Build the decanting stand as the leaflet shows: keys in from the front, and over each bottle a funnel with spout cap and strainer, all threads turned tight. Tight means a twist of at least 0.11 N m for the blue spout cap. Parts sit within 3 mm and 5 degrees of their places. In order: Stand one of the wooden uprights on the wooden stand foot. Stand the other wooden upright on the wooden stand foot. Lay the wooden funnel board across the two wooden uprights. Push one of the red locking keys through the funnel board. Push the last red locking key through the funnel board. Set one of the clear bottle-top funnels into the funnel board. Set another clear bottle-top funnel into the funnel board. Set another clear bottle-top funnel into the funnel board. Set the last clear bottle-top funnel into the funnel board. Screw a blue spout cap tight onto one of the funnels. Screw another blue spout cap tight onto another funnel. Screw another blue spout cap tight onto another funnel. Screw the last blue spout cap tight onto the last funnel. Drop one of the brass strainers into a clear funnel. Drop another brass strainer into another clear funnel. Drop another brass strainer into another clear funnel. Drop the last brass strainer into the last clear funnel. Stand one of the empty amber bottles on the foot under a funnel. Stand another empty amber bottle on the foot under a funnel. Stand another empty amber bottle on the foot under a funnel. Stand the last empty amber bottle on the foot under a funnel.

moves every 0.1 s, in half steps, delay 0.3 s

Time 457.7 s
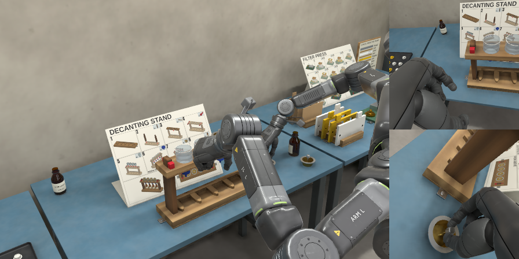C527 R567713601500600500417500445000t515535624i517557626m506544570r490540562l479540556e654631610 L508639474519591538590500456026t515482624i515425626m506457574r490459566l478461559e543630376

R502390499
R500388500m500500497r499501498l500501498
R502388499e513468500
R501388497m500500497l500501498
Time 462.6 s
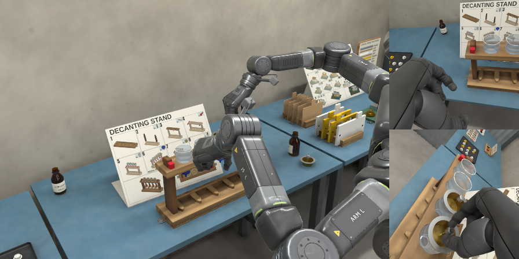C527 R531655567496600498417496445004t516533625i516559626m506545563r490543556l478542551e626609605 L508639474519590538590500456026t515482624i515425626m506457574r490459566l478461559e543629376

Rt499496500m500498507r500499503l500499503
R503494501i500501500r500497504l501498504
R505472502m500499504r500498504
R512450505500496500500m500500502r500498503l501499503e508476498
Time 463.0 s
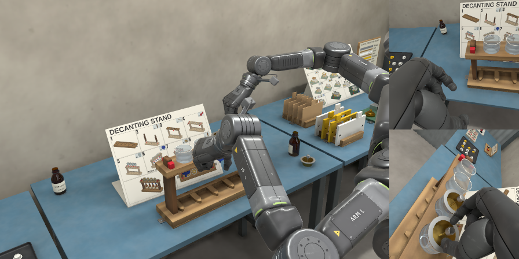C527 R531655567496600498417496445016t516525624i515568625m506546567r490543559l478541554e626609605 L508639474519590538590500456026t515482624i515425626m506457574r490459566l478461559e543629376

R543452519500484500500m500500502r500500502
R577470533502472499500m500500502r500500502l500500502
R601486546502464499500
R607496550501460497500
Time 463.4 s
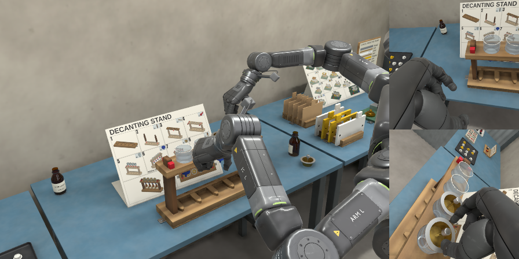C527 R531650568496600498417496444017t515524624i515569625m506543572r490540564l479539558e626607605 L508639474519590538590500456026t515482624i515425626m506457574r490459566l478461559e543630376

R608502551501460497500
R606508548501460497500e574514510
R605522546501460497500
R600536544501462497500
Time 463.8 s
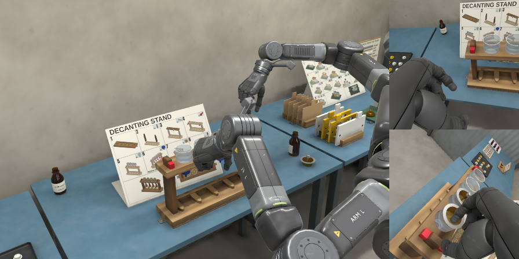C527 R549647576497600499432497426017t515524624i515569625m506543574r490540565l479539560e640609609 L508639474519590538590500456026t515482624i515425626m506457574r490459566l478461559e543630376

R592558541501464497500
R581572538502468499500
R574584532501472497500
R569588531501474497500
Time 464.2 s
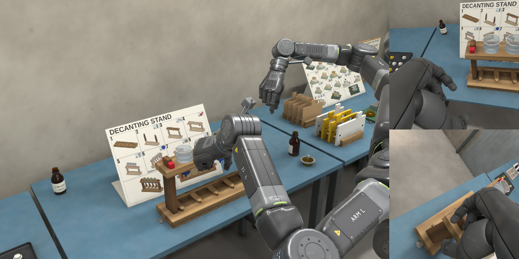C527 R570651586498600499455498411017t515524624i515569625m506543574r490540566l479539560e654613611 L508639474519590538590500456026t515482624i515425626m506457574r490459566l478461559e543630376

R568590529501474497500
R566588530500474500500
R566588530500474500500
R567590532502476499500
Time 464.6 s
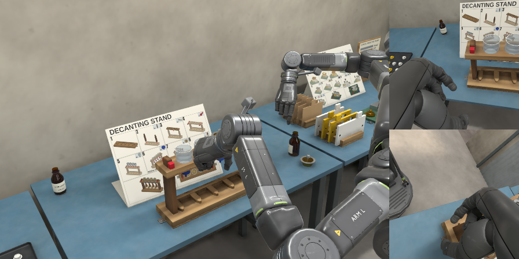C527 R586667593499600499474499403017t515524624i515569625m506543574r490540566l479539560e664619610 L509639474519590538590500456026t515482624i515425626m506457574r490459566l478461559e543630376

R563584527502476499500
R560578526502478499500
R546560520502482499500e504502500
R532544515502486499500
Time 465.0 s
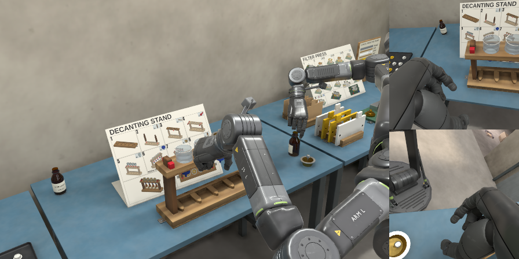C527 R599686600499600499492499400017t515524624i515569625m506543574r490540566l479539560e670623609 L509639474519590538590500456026t515482624i515425626m506457574r490459566l478461559e543630376

R517522507
hold
R500498500
hold
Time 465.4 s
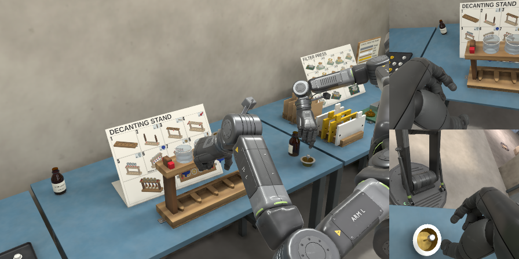C527 R609700604500600500506500400017t515524624i515569625m506543574r490540566l479539560e672625609 L509639474519591538590500456026t515482624i515425626m506457574r490459566l478461559e543630376

R500500500
R497516499
R497534499
R497546499
R498548501
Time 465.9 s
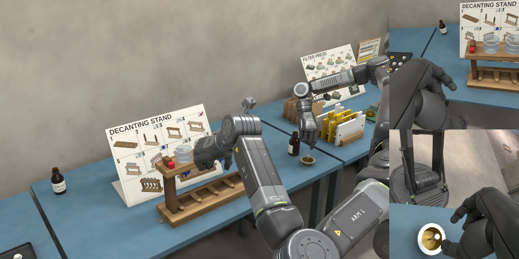C527 R610701605500600500507500400017t515524624i515569625m506543574r490540566l479539560e672625609 L509639474519591538590500456026t515482624i515425626m506457574r490459566l478461559e543630376

R500542500
R499532498
R499518498
hold
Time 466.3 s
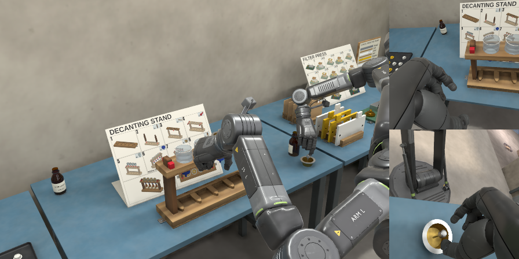C527 R610709605500600500507500400017t515524624i515569625m506543574r490540566l479539560e669627609 L509639474519591538590500456026t515482624i515425626m506457574r490459566l478461559e543630376

hold
hold
hold
hold
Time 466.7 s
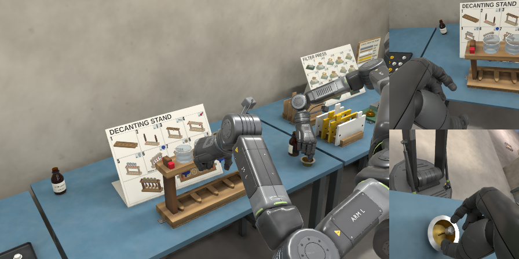C527 R609714605500600500507500400017t515524624i515569625m506543574r490540566l479539560e667628610 L509639474519591538590500456026t515482624i515425626m506457574r490459566l478461559e543630376

R499498498
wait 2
Rt500505500i500495500
hold
Ri500495500
Rt500504500i500495500
Ri500495500
Rt500504500i501494500
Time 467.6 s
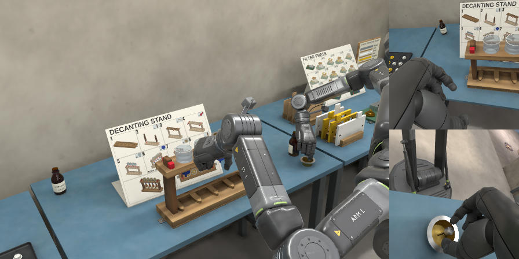C527 R609714605500600500507500400012t515528624i515566626m506543574r490540566l479539560e667628610 L509639474519591538590500456026t515482624i515425626m506457574r490459566l478461559e543630376

Rt500504500i501494500
Rt500504500i501494500
Rt499500500i500498500
Rt500505498i501494497m500500499l500500499
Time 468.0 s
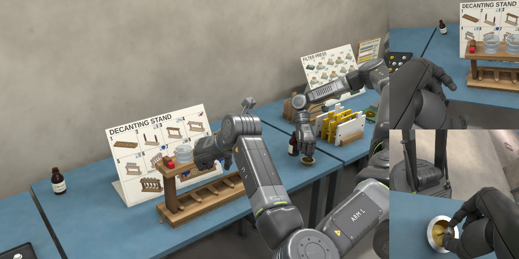C527 R609714605500600500507500400005t515532624i516560626m506543574r490540566l479539560e667628610 L509639474519591538590500456026t515482624i515425626m506457574r490459566l478461559e543630376

Rt501511496i502489495m500500497r500500497l501500497
Rt502515495i502486494
R499484498i502487495m500500497r500500497l501501497
R499460498m500500497r500500497l501500497
